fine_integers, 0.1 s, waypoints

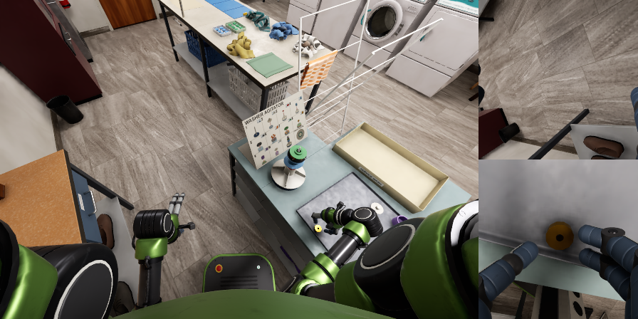R 287 -383 59, 0 0 -100, -61 -80 0, 35, tips 0 -27 146, 12 26 147, -12 26 147. L 316 224 193, 64 -1 -77, -77 1 -64, 126, tips 0 75 145, 12 -74 147, -12 -74 147. Base. Camera 100 -2 915, 54 -2 -84, -3 -100 0
28698,-38279,5916,29765,-10034,4,3499,0,-2651,14563,1151,2557,14667,-1152,2559,14673,31570,22448,19273,-18099,18309,-6603,12610,0,7517,14544,1151,-7409,14653,-1152,-7409,14653,0,0,0

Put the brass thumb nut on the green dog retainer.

28704,-38080,5116,29977,-9382,-2,3548,0,-2657,14581,1151,2511,14666,-1151,2586,14681,31642,22359,19291,-18055,18294,-6610,12610,0,7519,14542,1151,-7410,14652,-1151,-7410,14652,58,27,4
